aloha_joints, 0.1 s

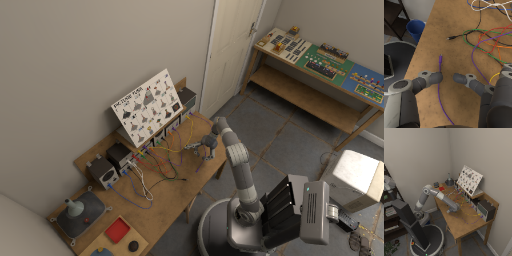R joints 40 29 -34 102 11 107 -102, 367 -344 84, 35 55 -76, 90 -42 11, 20, tips 0 -23 158, 30 123 159, 0 21 160, -30 122 159. Torso joints 532. Camera 449 423 1460, 0 -59 -81, -99 -10 7
[0.703, 0.508, -0.594, 1.781, 0.184, 1.862, -1.779, 0.13, 0.000, -0.023, 0.158, 0.030, 0.123, 0.159, 0.000, 0.021, 0.160, -0.030, 0.122, 0.159, 0.532]

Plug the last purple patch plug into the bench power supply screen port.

[0.683, 0.496, -0.557, 1.821, 0.138, 1.842, -1.837, 0.14, 0.000, -0.023, 0.158, 0.030, 0.125, 0.157, 0.000, 0.021, 0.160, -0.030, 0.125, 0.157, 0.532]
